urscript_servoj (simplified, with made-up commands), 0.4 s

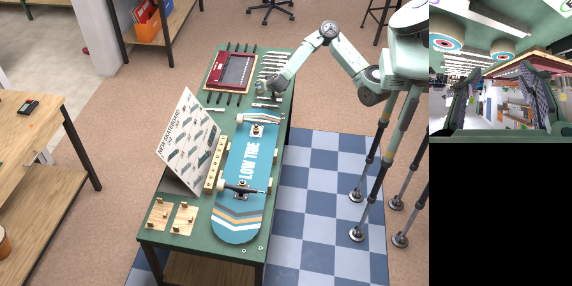R joints 48 117 -100 115 -111 101 -54, 755 -104 79, 38 -69 -61, 88 48 0, 64. Torso joints 601. Base. Camera 552 1506 1346, 21 -66 -72, -97 -23 -7
servoj([0.8451, 2.0457, -1.7440, 2.0155, -1.9426, 1.7617, -0.9489])
rq_move(120)
set_torso([0.601])
set_base([0.000, 0.000, 0.0000])

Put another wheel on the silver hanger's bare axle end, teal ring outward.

servoj([0.8528, 2.0072, -1.8082, 1.9741, -2.0086, 1.7042, -0.9690])
set_base([0.000, 0.000, -0.0001])
